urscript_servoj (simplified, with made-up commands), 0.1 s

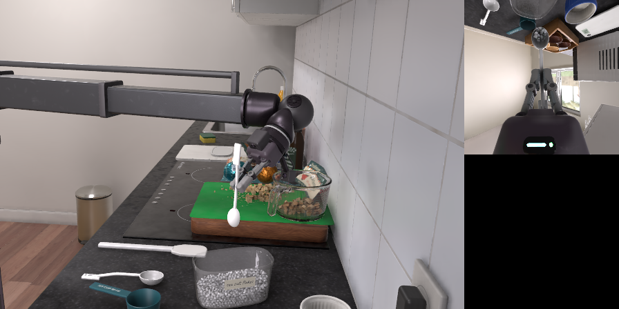R joints -34 307 299 -46 -113 111, 963 452 1141, 4 -77 -64, 100 5 1, 5. Torso joints 766. Camera 1566 -55 1401, -75 61 -25, 62 78 3
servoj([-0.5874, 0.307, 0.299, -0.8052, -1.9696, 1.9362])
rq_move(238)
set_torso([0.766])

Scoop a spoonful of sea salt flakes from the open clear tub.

servoj([-0.5871, 0.307, 0.299, -0.8031, -1.9684, 1.9380])
rq_move(255)
